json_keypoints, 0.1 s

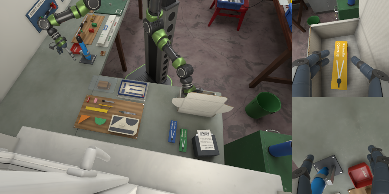R 576 -259 107, 10 7 -99, 35 -93 -3, 126, tips 0 -75 146, 12 74 147, -12 74 147. L 90 628 72, -37 51 -78, 88 47 -11, 52, tips 0 35 145, 12 -34 146, -12 -34 147. Base. Camera 612 769 974, -27 -37 -89, -78 63 -3
{"right": {"points": [563.8, -266.9, 225.9, 550.4, -190.3, 108.9, 602.1, -326.9, 104.8], "thumb": [0.0, -74.8, 145.6], "index": [11.5, 73.6, 146.7], "middle": [-11.5, 73.6, 146.7]}, "left": {"points": [133.5, 567.0, 166.2, 121.2, 644.5, 68.5, 57.9, 610.8, 76.4], "thumb": [0.0, 35.1, 145.3], "index": [11.5, -34.0, 146.3], "middle": [-11.5, -34.2, 146.8]}, "base": [0.0, 0.0, 0.000]}

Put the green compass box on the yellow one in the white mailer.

{"left": {"points": [132.3, 559.5, 219.8, 122.3, 635.0, 120.3, 58.9, 600.9, 127.0], "thumb": [0.0, 35.4, 145.3], "index": [11.5, -34.3, 146.3], "middle": [-11.5, -34.1, 146.9]}}
